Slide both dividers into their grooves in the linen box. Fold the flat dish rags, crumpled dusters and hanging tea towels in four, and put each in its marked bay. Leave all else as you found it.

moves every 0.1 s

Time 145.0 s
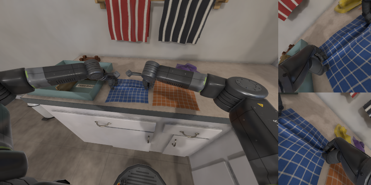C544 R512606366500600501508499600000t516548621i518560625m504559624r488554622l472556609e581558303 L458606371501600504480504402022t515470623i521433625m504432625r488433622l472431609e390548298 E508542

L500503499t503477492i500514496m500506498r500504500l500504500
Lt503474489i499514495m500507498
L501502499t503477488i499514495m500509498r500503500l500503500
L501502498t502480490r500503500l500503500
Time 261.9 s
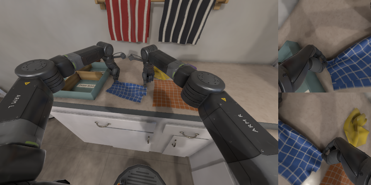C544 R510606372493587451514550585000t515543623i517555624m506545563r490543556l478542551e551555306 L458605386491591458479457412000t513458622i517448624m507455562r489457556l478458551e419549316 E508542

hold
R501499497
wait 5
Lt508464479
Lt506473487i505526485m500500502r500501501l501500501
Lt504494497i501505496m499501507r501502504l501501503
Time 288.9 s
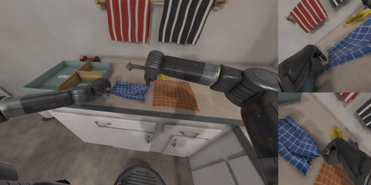C544 R513593360500600499505501600000t509545621i517551623m507545563r490543556l478542551e584550301 L451605364510588546482548414004t515467624i516440626m506456575r490460566l479461560e375559280 E508542

R500474506499500500500e494484500 L500503495
R500474510498500500500 L500503492
R500474513497500500500i507468479 L499502490t498511502
R500478516497500500500 L499502488
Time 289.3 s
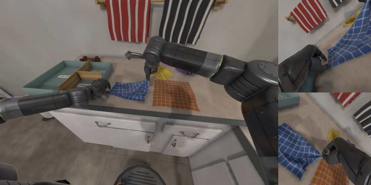C544 R513584364500600496505504600000t509545621i517551623m507545563r490543556l478542551e581544302 L451605362510588546482548414004t515468624i516440626m506456575r490460566l479461560e375559279 E508542

R501483518497500501500 L499502488t499510502
R501490518498500501500t511534479 L499503489
R502496518498500500500i507468478 L500503489
R502500519 L500503489
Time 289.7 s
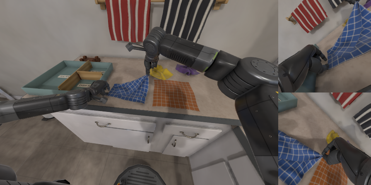C544 R513580371500600493505507600000t509545621i517550623m507545563r490543556l478542551e576543303 L450605358510588547482548414004t514467625i516440626m506456575r490460566l479461560e373559277 E508542

R502501521499500500500 L500503490t500510501
R502503522499500501500 L500503490
R502506522498500501500 L500502490
R503509522 L499502490
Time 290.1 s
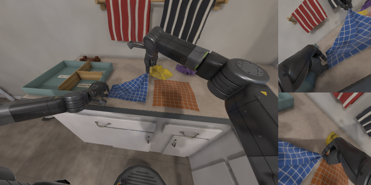C544 R514582380499599490505510599000t509545621i517550623m507545563r490543556l478542551e569544304 L450605355510588547481548414004t514468624i516440626m506456575r490460566l479461560e372560275 E508542

R503510521499500500500 L499502491t500509502
R502510518 L500502493
R502508514500500500500 L500502494t500509502
R502505508 Lt500509502
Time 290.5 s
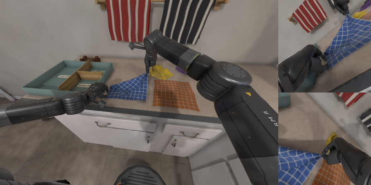C544 R514586387499599489505511599000t509545621i517550623m507545563r490543556l478542551e562547305 L450605353510588546482548414004t515467624i516440626m506456575r490460566l479461560e372560273 E508542

hold
Lt500509502
hold
hold
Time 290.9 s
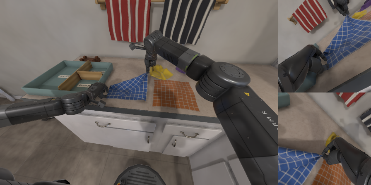C544 R514587388499599489505511599000t509545621i517550623m507545563r490543556l478542551e561547306 L450605353510588546482548414003t515467624i516440626m506456575r490460566l479461560e372560273 E508542

Lt500508502
hold
hold
R499493497 Lt500509501
R497487495501500500500
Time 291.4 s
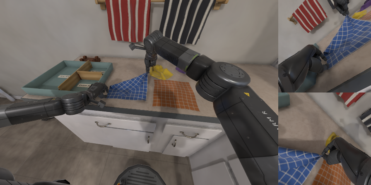C544 R514586387499599489505511599000t509545621i517550623m507545563r490543556l478542551e561547306 L450605353510588546482547414003t515466625i516440626m506456575r490460566l479461560e372560273 E508542

R494478492e500486497
R494473490502500500500
R491468488502500500500
R490468486502500500500
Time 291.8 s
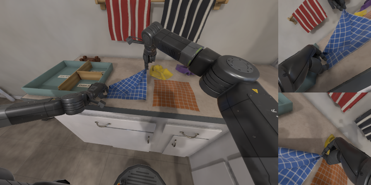C544 R512577384500600492505508600000t509545621i517550623m507545563r490543556l478542551e562541305 L450605353510588546482547414004t515467624i516440626m506456575r490460566l479461560e372560273 E508542

R488468485502500500500
R488469484502500500500 Lt500508502
R487471483502500500500e496480495
R487472482502500500500e496475493
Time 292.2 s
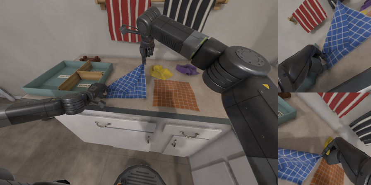C544 R507565379500600494505506600000t509545621i517550623m507545563r490543556l478542551e561535303 L450605353510588546482547414003t515467624i516440626m506456575r490460566l479461560e372560273 E508542

R486472481502500500500e496476492
R485473480502500500500e495481493
R484474479502500500500e493483494
R483476478502500500500
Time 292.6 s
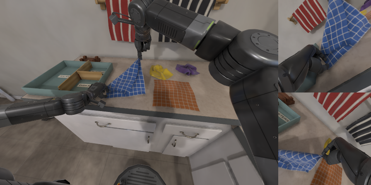C544 R500555372500600497505503600000t509545621i517550623m507545563r490543556l478542551e560527300 L450605353510588546482547414003t515467624i516440626m506456575r490460566l479461560e372560273 E508542

R484478477
R485480478501500500500
R488484482501500500500e494485493 Lt499508501
R490488486501500500500e494484492
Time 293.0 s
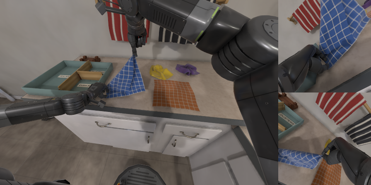C544 R495548365500600499505501600000t509545621i517550623m507545563r490543556l478542551e558521298 L450605353510588546482547414003t515467624i516440626m506456575r490460566l479461560e372560273 E508542

R495493492e496488494
hold
R501499499
hold
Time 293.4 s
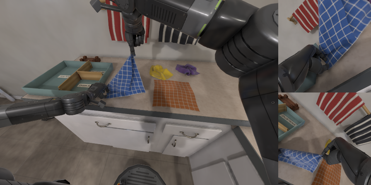C544 R493547362500600500505500600000t509545621i517550623m507545563r490543556l478542551e557519297 L450606353510588546482547414004t515467624i516440626m506456575r490460566l479461560e372560273 E508542

Lt500507502
R501499499
hold
hold
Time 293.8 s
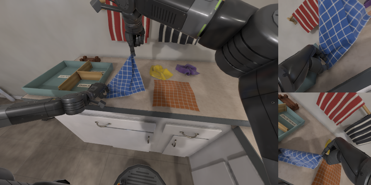C544 R493547362500600500505500600000t509545621i517550623m507545563r490543556l478542551e557519297 L450605353510588546482547414003t515467624i516440626m506456575r490460566l479461560e372560273 E508542

hold
hold
hold
hold
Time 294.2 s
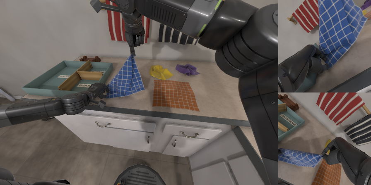C544 R493547362500600500505500600000t509545621i517550623m507545563r490543556l478542551e557519297 L450605353510588546482547414003t515467624i516440626m506456575r490460566l479461560e372560273 E508542

hold
Lt500507501
hold
hold
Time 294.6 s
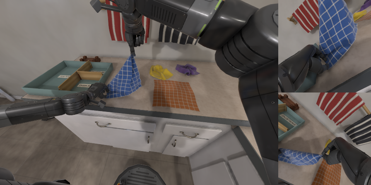C544 R493547362500600500505500600000t509545621i517550623m507545563r490543556l478542551e557519297 L450606353510588546482547414003t515467624i516440626m506456575r490460566l479461560e372560273 E508542

hold
hold
hold
hold
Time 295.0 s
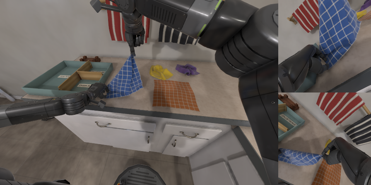C544 R493547362500600500505500600000t509545621i517550623m507545563r490543556l478542551e557519297 L450606353510588546482547414003t515467624i516440626m506456575r490460566l479461560e372560273 E508542

hold
R501498499 L500495497496499501500i500499500
R502497498 L500487496493499502500t499508502i499498500
R504496497501500500500 L499478495490500503500
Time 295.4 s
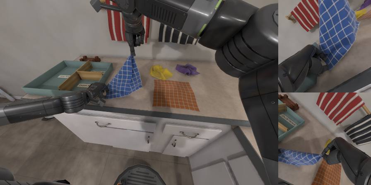C544 R493546362500600500505500600000t509545621i517550623m507545563r490543556l478542551e557518296 L450604352509590542482543412009t515472625i516440626m506456575r490460566l479461560e372559273 E508542

R506494496 L499472494489500502500t500501500i499497500
R508491496 L499471494488501500500t501496499
R509488495 L500472494488502497500
R510485494 L500475495489502493500t500499499i500497500
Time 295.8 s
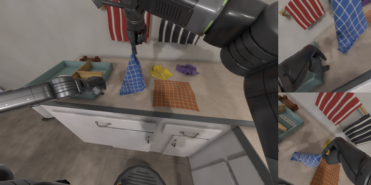C544 R495544361500600500505500600000t509545621i517550623m507545563r490543556l478542551e559517296 L449594350509596528481529406009t515471625i515437625m506456575r490460566l479461560e372555273 E508542

R510482494 L499477496490503489500t500500499
R511480494 L499479496490503485500t500502500i500497500
R512479493 L498480497491503483500t500502500
R513479493 L499481497491503482500t500503500i500497500
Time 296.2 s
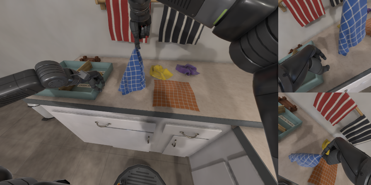C544 R499537359500600500505500600000t509545621i517550623m507545563r490543556l478542551e562514294 L449586348527595515481520404012t515472625i515435625m506456575r490460566l479461560e370554268 E508542

R513479493 L499483498492502481500
R512481494 L500485499492501482500t500503500i500496500
R511482494 L500487499492501483500i499498500
R510484495 L501487500493501484500t500503500i499497500
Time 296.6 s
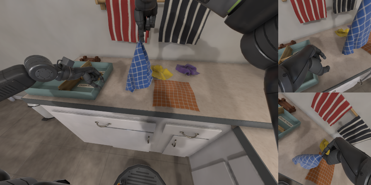C544 R503530357500600500505500600000t509545621i517551623m507545563r490543556l478542551e564512292 L449580348549587504483514402016t515475624i515431625m506456575r490460566l479461560e369555265 E508542

R509485495 L502487501493500484500
R509486495 L503489502493499484500t500503500i500497500
R508486495 L505490503493499484500
R508486495e501492494 L506491504494500485500t500503500i500497500
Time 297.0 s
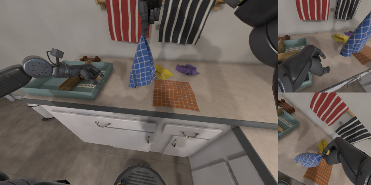C544 R506525356500600500505500600000t509545621i517551623m507545563r490543556l478542551e565510291 L450576348565576497486508401020t515478624i515429625m506456575r490460566l479461560e369555264 E508542

R508487495e500492494 L508490504494500485500
R508487496 L508491505494500484500t500503500i500497500
R508488496 L509493505494500484500
R507488496 L509493507495499484500t500503500i500497500
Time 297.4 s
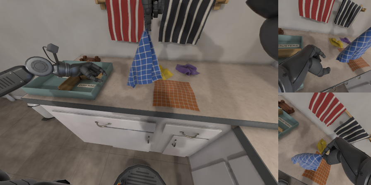C544 R509519355500600500505500600000t509545621i517551623m507545563r490543556l478542551e565507288 L454572350581559491487503401025t515481624i515425625m506456575r490460566l479461560e369556266 E508542

R506490496 L509495506496499486500e501500504
R505493497 L508496505497499488500e500499504
R504494497 L506497503498499491500
R503497498 L504498502
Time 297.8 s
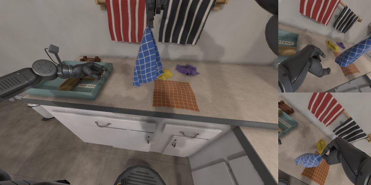C544 R510517354500600500505500600000t509545621i517551623m507545563r490543556l478542551e566506288 L457570353589544489488500401028t515483624i515424625m506456575r490460566l479461560e370556267 E508542

hold
L501499499500500500500
hold
hold
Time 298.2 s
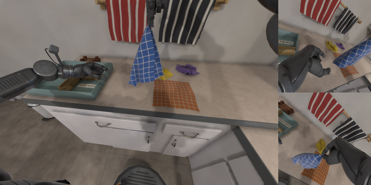C544 R511517354500600500505500600000t509545621i517551623m507545563r490543556l478542551e566506288 L457570353590543489488500401028t515483624i515423625m506456575r490460566l479461560e370556268 E508542

hold
hold
hold
hold
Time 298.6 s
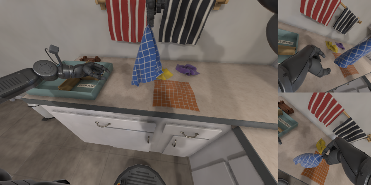C544 R511517354500600500505500600000t509545621i517551623m507545563r490543556l478542551e566506288 L457570353590543489488500401028t515483624i515423625m506456575r490460566l479461560e370556268 E508542

hold
hold
hold
hold
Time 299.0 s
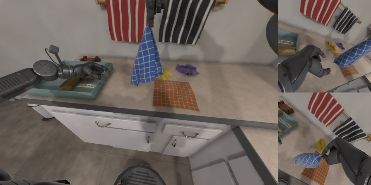C544 R511517354500600500505500600000t509545621i517551623m507545563r490543556l478542551e566506288 L457570353590543489488500401028t515483624i515423625m506456575r490460566l479461560e370556268 E508542

hold
hold
hold
hold
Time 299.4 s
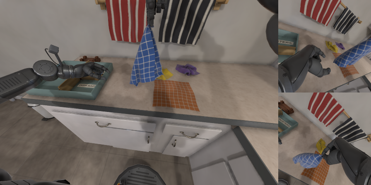C544 R511517354500600500505500600000t509545621i517551623m507545563r490543556l478542551e566506288 L457570353590543489488500401028t515483624i515423625m506456575r490460566l479461560e370556268 E508542

hold
hold
hold
hold
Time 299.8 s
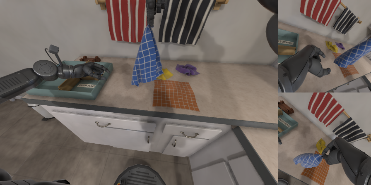C544 R511517354500600500505500600000t509545621i517551623m507545563r490543556l478542551e566506288 L457570353590543489488500401028t515483624i515423625m506456575r490460566l479461560e370556268 E508542

hold
hold
hold
hold
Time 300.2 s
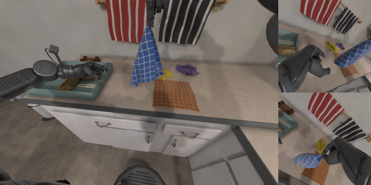C544 R511517354500600500505500600000t509545621i517551623m507545563r490543556l478542551e566506288 L457570353590543489488500401028t515483624i515423625m506456575r490460566l479461560e370556268 E508542

hold
hold
hold
hold
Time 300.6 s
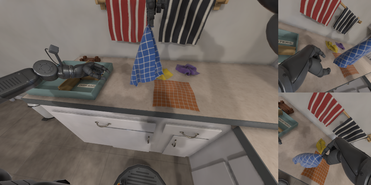C544 R511517354500600500505500600000t509545621i517551623m507545563r490543556l478542551e566506288 L457570353590543489488500401028t515483624i515423625m506456575r490460566l479461560e370556268 E508542

hold
hold
hold
hold
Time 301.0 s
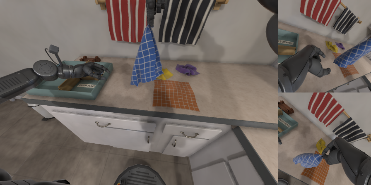C544 R511517354500600500505500600000t509545621i517551623m507545563r490543556l478542551e566506288 L457570353590543489488500401028t515483624i515423625m506456575r490460566l479461560e370556268 E508542

hold
hold
hold
hold
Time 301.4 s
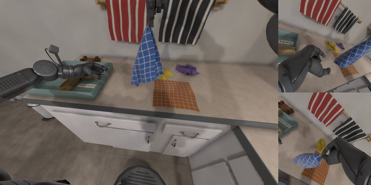C544 R511517354500600500505500600000t509545621i517551623m507545563r490543556l478542551e566506288 L457570353590543489488500401028t515483624i515423625m506456575r490460566l479461560e370556268 E508542

hold
hold
hold
hold
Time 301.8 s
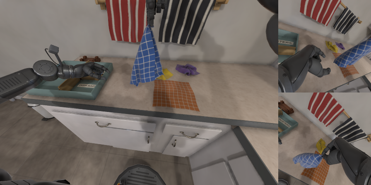C544 R511517354500600500505500600000t509545621i517551623m507545563r490543556l478542551e566506288 L457570353590543489488500401028t515483624i515423625m506456575r490460566l479461560e370556268 E508542

hold
hold
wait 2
R502499496500497500500 L502498499500501500500
R503498492500494500500 L502498500500502500500
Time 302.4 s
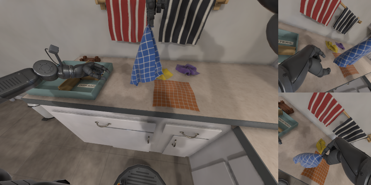C544 R511517354500600500504500600000t509545621i517551623m507545563r490543556l478542551e566506288 L457570353590543489488500401028t515483624i515423625m506456575r490460566l479461560e370556268 E508542

R505498489500490501500 L503498500500504500500
R506498487500487501500 L505498500500505500500
R507499485500484501500 L505497501500505500500
R507498484500482500500 L505497501500505500500
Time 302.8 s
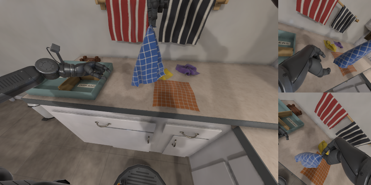C544 R512516349500600500488500599000t509545621i517551623m507545563r490543556l478542551e573508287 L458570353589542484482499402028t515483624i515423625m506456575r490460566l479461560e371556270 E508542

R506498484500482500500 L504497501500506500500
R505498484500482500500 L505498500500506500500
R505498484500482500500 L504498501500506500500
R506498485500482500500e515506498 L505498501500506500500
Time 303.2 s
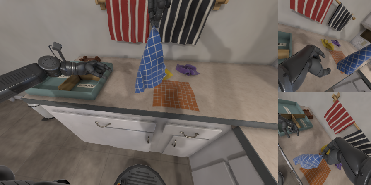C544 R514516344500600501464499593000t509546621i517551623m507545563r490543556l478542551e581511287 L460569354588542477475499403028t515483624i515423625m506456575r490460566l479461560e372556274 E508542

R506498485500482500500 L505497501500505500500
R506498486499482500500 L506497500500505500500
R505498486499482501500 L506497500500505500500
R505499486500482501500 L506498500500506500500
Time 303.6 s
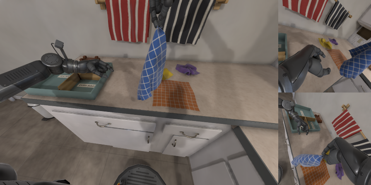C544 R516515338500600500443500582000t509546621i517551623m507545563r490543556l478542551e585513287 L461569354586542471468499405028t515483624i515423625m506456575r490460566l479461560e374556278 E508542

R504499487500482500500 L505498500500506500500e505498509
R505498487500482500500 L506498500500506500500e505497509
R504498487500482500500 L506497500500505500500
R504499488500482500500 L506498499500505500500
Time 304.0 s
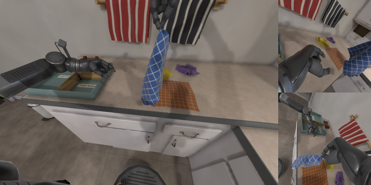C544 R517515334500600501425499566000t509546621i517551623m507545563r490543556l478542551e588516288 L463569354583542464461499408028t515483624i515423625m506456575r490460566l479461560e376556281 E508542

R503498488500482500500 L506497499501505500500
R503499489499482500500 L506498499501505500500
R502500490499482500500 L506498499500505500500
R502499490500482500500 L506498499500505500500e506506509
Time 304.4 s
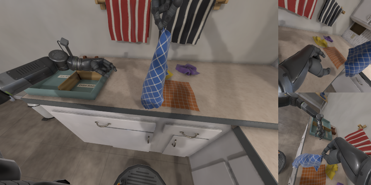C544 R518515330500600500411500546000t509547621i517551623m507545563r490543556l478542551e588519290 L465568354581542459455500411028t515483624i515423625m506456575r490460566l479461560e378556284 E508542

R502499490500482500500 L507498499500505500500e506507509
R502499490500482500500 L506498499500505500500e506506509
R502499490500482500500 L507498498500505500500e507505510
R502498490500482500500 L507497499500505500500e506504508
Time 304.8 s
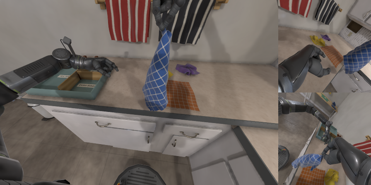C544 R518515327500600501403500523000t509547620i517551623m507545563r490543556l478542551e586521292 L467568354578542453448500414028t515483624i515423625m506456575r490460566l479461560e380558288 E508542

R502499491500483500500 L507498498500504500500e506505508
R502500491499482500500t512532480 L507499498500505500500e507506509
R501499491499482500500 L507498499500505500500e507507508
R501499491500482500500 L507498499500505500500
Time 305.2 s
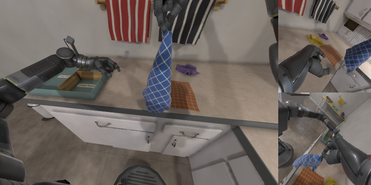C544 R518515324499600500400499503000t509547620i517551623m507545563r490543556l478542551e584522293 L469568354575542449444500417028t515483624i515423625m506456575r490460566l479461560e383560291 E508542

R502499491500482500500e491499503 L508498499500504500500
R502499491500482500500e492495501 L508498498500504500500
R502499492500482500500e493493499 L508498498500505500500
R501499492500482500500e493492498 L508498498500505500500e508505509
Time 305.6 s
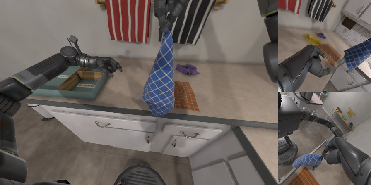C544 R518515321499600500403499476000t508547620i517551623m507545563r490543556l478542551e581521294 L471567353571542444438499421028t515483624i515423625m506456575r490460566l479461560e385561294 E508542

R501499493500482500500e492491498 L508498498501505500500e509507509
R501499493500482499500e490490498 L508499498500504500500e508507509
R501499494500482500500e490491498 L508498499500504500500
R501499493500482500500e489490498 L509498498500504500500
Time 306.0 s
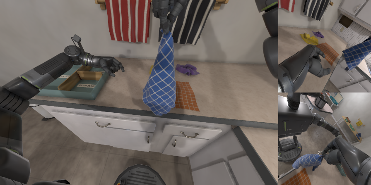C544 R518515319500600500412500453000t508548620i517551623m507545563r490543556l478542551e578518293 L474567353568541440434499425028t515483624i515423625m506456575r490460566l479461560e389563297 E508542

R501499494500483500500e492487493 L509498498501504500500
R501499494500485500500e493480489 L508498498500504500500
R501499495500487500500e495478486 L506498498500503500500
R502499497500490500500t512531481e494480487 L505498498500502500500
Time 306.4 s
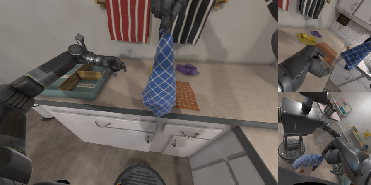C544 R518515317500600500423499436000t508548620i517551623m507545563r490543556l478542551e575511289 L477567353565542436430500429028t515483624i515423625m506456575r490460566l479461560e391563300 E508542

hold
L502500499
hold
R501499498
